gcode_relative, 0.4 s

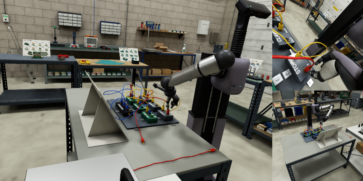R 86 -373 99, -14 -7 -99, -50 87 1, 11, tips 12 22 104, 12 56 105, 5 37 59, -8 33 55. Base. Camera 1104 -745 503, -95 15 -29, 13 99 8

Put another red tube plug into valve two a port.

G91 G1 X49.2 Y-29.5 Z57.2 A5.0 B-9.5 C-6.7 S12.0
M100 (thumb) 0.3 1.1 -0.3
M100 (index) 0.5 -1.0 -0.3
M100 (middle) 0.2 0.0 2.8
